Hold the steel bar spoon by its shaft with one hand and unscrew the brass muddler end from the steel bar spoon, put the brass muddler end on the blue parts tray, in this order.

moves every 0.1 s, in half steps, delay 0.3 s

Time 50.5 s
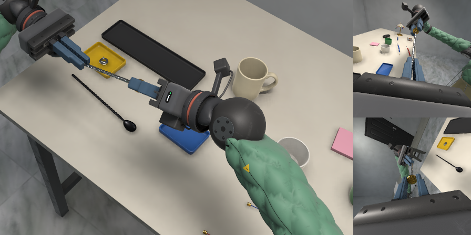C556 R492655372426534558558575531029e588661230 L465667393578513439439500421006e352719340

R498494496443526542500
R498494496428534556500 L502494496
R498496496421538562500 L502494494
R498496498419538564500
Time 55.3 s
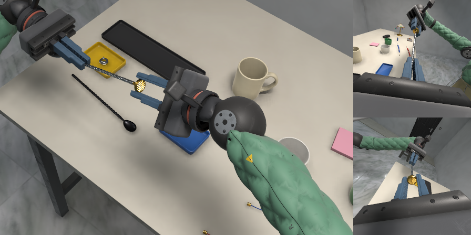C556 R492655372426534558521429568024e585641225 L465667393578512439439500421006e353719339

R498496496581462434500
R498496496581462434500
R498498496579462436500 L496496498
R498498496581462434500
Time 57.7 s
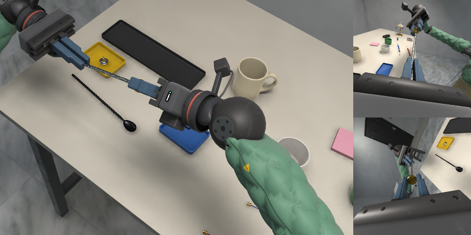C556 R492655372426534558558575530024e588661230 L465667393578513439438500421006e352719340

R498496496
hold
R498496498500500500500
R498496498
hold
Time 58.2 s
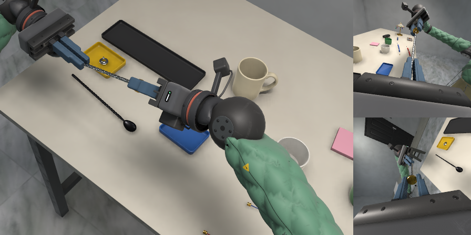C556 R491655373426534558558575531024e588661230 L465667394578513439438500421006e352719340

hold
R498496496500500500500
hold
hold
R498496498
R498496498500500500513
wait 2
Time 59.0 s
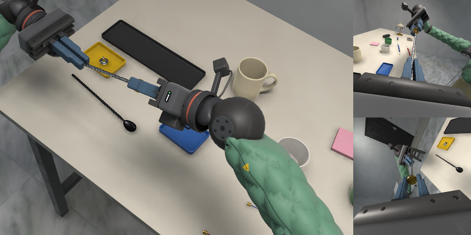C556 R491655373426533558558575531024e588661230 L465667394578513439438500421006e352719340

hold
hold
R498496496483508511500
R500494494458520531500 L500496496
R500494494443528544500
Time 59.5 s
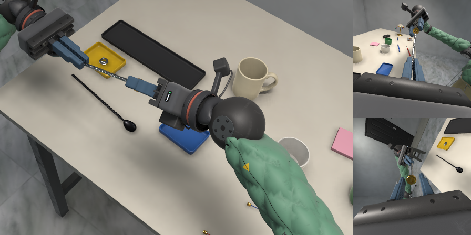C556 R491655373426533558558575531037e588661230 L465667394578513439438500421006e352719340

R500494496432532553500 L500494496
R498496496424534560500 L500494496
R498496496421536562500 L500494496
R498496498419538564500e498492506 L500496496
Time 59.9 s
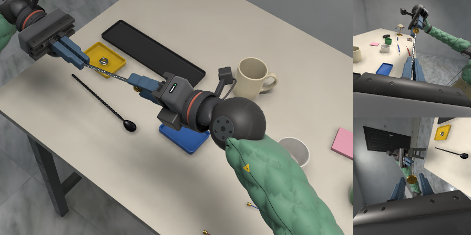C556 R492655372426534559543590502037e588660229 L465667394578513439438500421006e352719340

R498496498419538562500
R498498496419536562500
R496494496419538564500
R498496498419540564500e498490504
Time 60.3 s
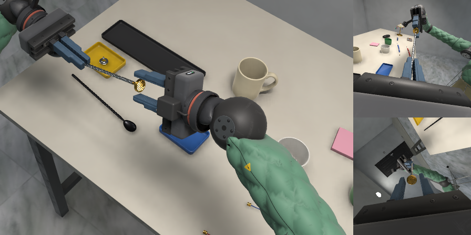C556 R492654372426534558493582443037e588658229 L465666393578513439438500421006e353719340

R498496498421538564500
R498498498421538564500
R498494496419538564500
R498496496417538565500e496486506
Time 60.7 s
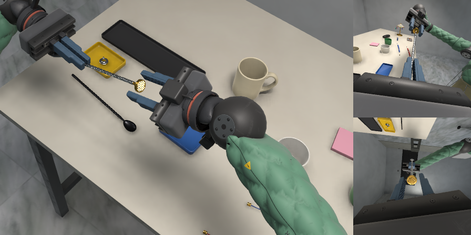C556 R492654372426534558446521419037e588655228 L465667393578513439438500421006e353719340

R498496496419536562500
R498496498419538564500
R496494498421538562500
R496496496419538564500e494476506
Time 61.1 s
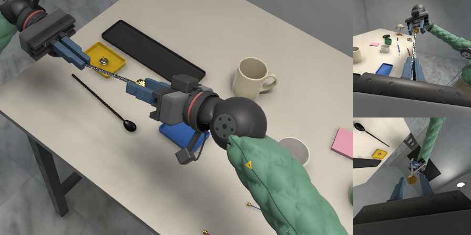C556 R492654372426534558434447447037e588653228 L465666393578513439438500421006e353719340

R498496496419538564500
R498498496419538562500
R498496496417538565500
R498496496419538564500e490464503
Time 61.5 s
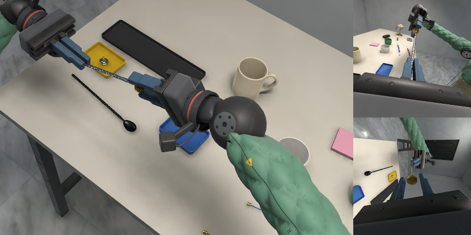C556 R492654372426534558465407509037e587648227 L465666393578513439438500421006e353719340

R498496498421538562500
R498496498419538562500
R498496496419538564500e482448505
R498496496419538564500
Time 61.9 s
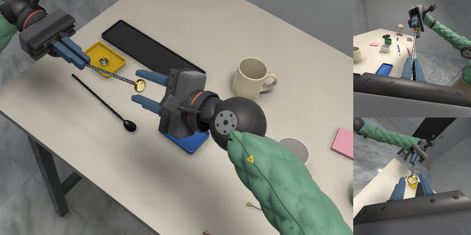C556 R492655372426534558519427566037e585641225 L465667393578513439438500421006e353719340

R498496496419536564500
R496496496422536560500e477446512
R498498498451524538500
R498496498481508515500
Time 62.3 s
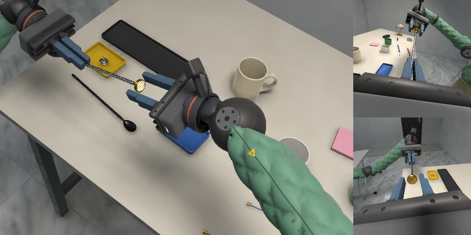C556 R492655372426534559561495579037e581629223 L465666393578513439438500421006e353719340

hold
hold
R498496496502500498463
hold
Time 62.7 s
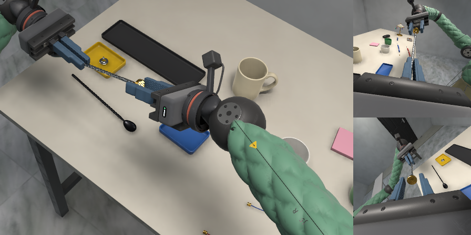C556 R492654372426534558567542561037e578620223 L465666393578513439438500421006e353719340

hold
hold
R498496498504498498500
R498496496530486476500
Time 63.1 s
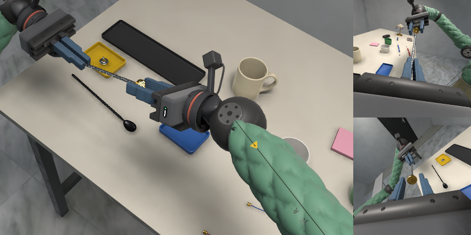C556 R492655372426534558568542561036e578620222 L465667393578513439438500421006e353719340

R498496496562472451500
R498496496579464438500
R500496498579462436500
R498496496579462436500
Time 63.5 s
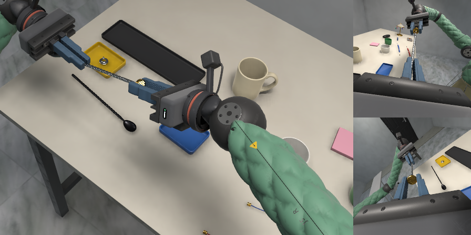C556 R492655372426534558567531567024e579622223 L465667393578513439438500421006e353719340

R496498496579462438500
R496496496581462436500
R498496496581462436500e510550521
R498498496581462436500
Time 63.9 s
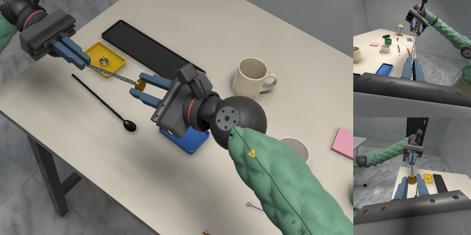C556 R492655372426534558543457579024e584635224 L465667393578512439438500421006e353719339

R498498496581462436500
R498496496581462434500
R496496496581462434500
R496498496579462434500 L496496498
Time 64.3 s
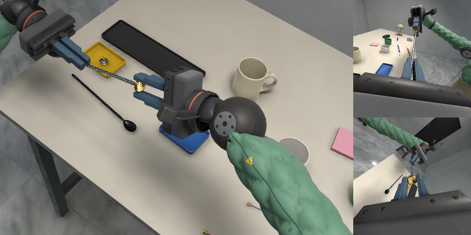C556 R492655372426534559491409541024e586646226 L465667393578513439438500421006e353719340

R498498496579462436500
R498498498581462434500e501520516
R498496498581464436500
R498496498581464436500 L496496500
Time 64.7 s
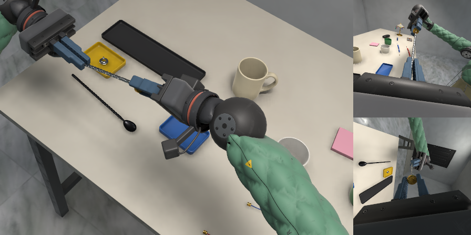C556 R492654372426534558445420476024e587651227 L465667393578513439438500421006e353719340

R498496496581462434500
R498496496581462434500
R500496496579462436500 L496496498
R500496496581462436500
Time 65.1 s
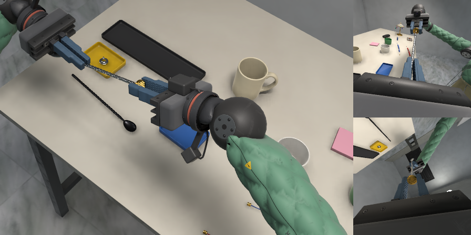C556 R492655372426534558434484426024e588655228 L465667393578513439438500421006e353719340

R498496496583462435500
R498496496581462436500e501516512 L494496500
R498496496579462436500
R500498496581462436500
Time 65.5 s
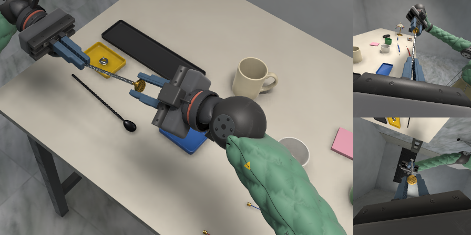C556 R492654372426534558461549422024e588657229 L465667393578513439438500421006e353719340

R500496496579462436500
R500494496581462434500 L494496500
R498496496579462436500
R500496496551476458500
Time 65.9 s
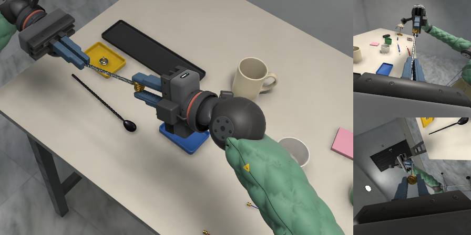C556 R492655372426534559514592464024e588659229 L465667393578513439438500421006e352719340

R500496496519490485500
hold
R500494496500500498500
hold
